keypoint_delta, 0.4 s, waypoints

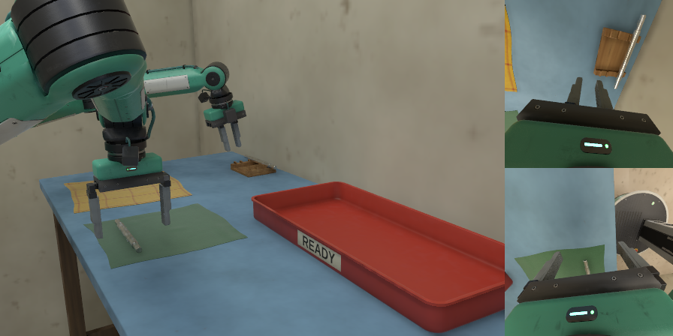R -222 308 835, 0 100 0, -88 0 -48, 110. L -68 293 1445, 19 98 11, 86 -22 47, 26. Base. Camera 397, -1 25 97, 100 3 0

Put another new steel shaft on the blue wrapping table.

R500500500 L543499598510493509512498509 B500500500
